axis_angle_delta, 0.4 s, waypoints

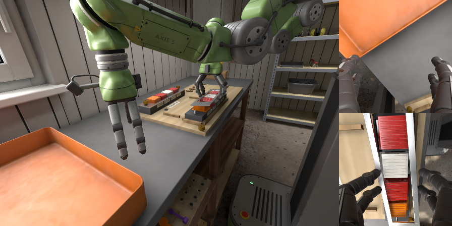R 374 145 939, 2 1 -100, -100 1 -2, 69, tips 19 -35 147, 18 50 147, -18 51 146, -18 -36 147. L 413 597 967, 0 0 -100, 83 -56 0, 126, tips 18 74 147, 18 -74 147, -18 -74 147, -18 74 147. Base. Camera 144 801 1152, 52 -75 -40, -83 -55 -6

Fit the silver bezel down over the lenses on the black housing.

right position: -0.2 0.0 0.1; rotation: -0.37 0.91 0.17 0.4; gripper: 6.8; thumb: 0.0 0.1 0.0; index: 0.0 0.0 0.0; middle: 0.0 0.0 0.0; ring: 0.0 0.3 0.0
left position: 0.0 0.0 0.0
base: 0.0 0.0 0.0
